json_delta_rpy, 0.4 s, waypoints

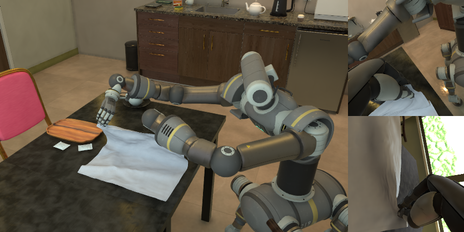R 815 -396 155, 53 4 -85, 18 97 16, 0, tips 12 35 103, 18 41 105, 2 39 106, -11 38 102, -23 40 92. L 582 -129 156, -28 11 -95, 75 65 -14, 0, tips 13 -40 105, 19 -47 107, 3 -41 107, -10 -38 103, -23 -40 92. Camera 1082 842 865, -39 -79 -48, -90 43 1

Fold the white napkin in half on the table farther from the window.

{"right": {"position": {"x": 56.9, "y": 50.5, "z": -39.1}, "rotation": {"roll": -4.4, "pitch": 5.2, "yaw": -1.2}, "thumb": {"thumb_x": 4.5, "thumb_y": 24.8, "thumb_z": -13.5}, "index": {"index_x": -3.4, "index_y": -18.8, "index_z": -10.0}, "middle": {"middle_x": 2.4, "middle_y": -9.7, "middle_z": -5.7}, "ring": {"ring_x": 0.0, "ring_y": 0.6, "ring_z": -0.7}, "little": {"little_x": 0.1, "little_y": 0.8, "little_z": -0.1}}, "left": {"position": {"x": 56.4, "y": 51.0, "z": -39.2}, "rotation": {"roll": -7.9, "pitch": 8.5, "yaw": -0.6}, "thumb": {"thumb_x": 4.2, "thumb_y": -33.9, "thumb_z": -19.5}, "index": {"index_x": -3.4, "index_y": 23.1, "index_z": -10.2}, "middle": {"middle_x": 1.0, "middle_y": 11.5, "middle_z": -6.4}, "ring": {"ring_x": 0.1, "ring_y": 0.3, "ring_z": -0.2}, "little": {"little_x": 0.1, "little_y": 0.1, "little_z": 0.0}}}
